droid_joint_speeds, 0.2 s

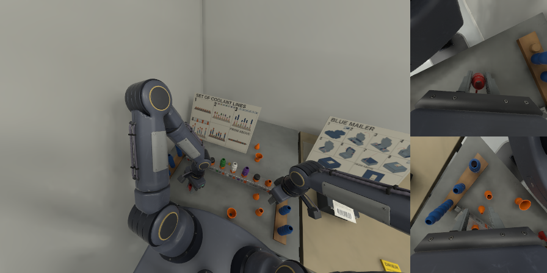R joints 10 16 27 129 -36 49 -2, 322 -165 152, 0 0 -100, -72 69 0, 45. L joints -1 38 5 133 -47 43 22, 251 206 42, -30 18 -94, 51 86 0, 30. Torso joints 581. Base. Camera 45 31 742, 60 26 -75, 40 -92 0

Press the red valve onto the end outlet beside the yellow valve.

[0.00, 0.00, 0.00, 0.00, 0.00, 0.00, 0.00, 0.59, 0.02, -0.64, 0.33, -0.04, 0.35, 0.65, -0.77, 1.00, 0.000, 0.000, 0.000, 0.00]
